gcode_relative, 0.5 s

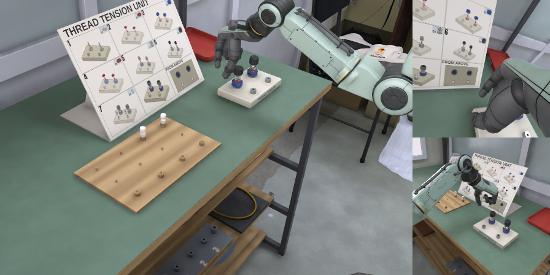R 682 72 111, 14 17 -98, 87 -49 4, 22, tips 19 28 149, 20 85 150, 8 52 89, -13 48 80. Camera 4 1029 721, 48 -64 -59, -77 -63 6

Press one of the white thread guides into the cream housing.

G91 G1 X2.8 Y112.5 Z-15.7 A9.6 B-4.7 C-10.3 S21.7
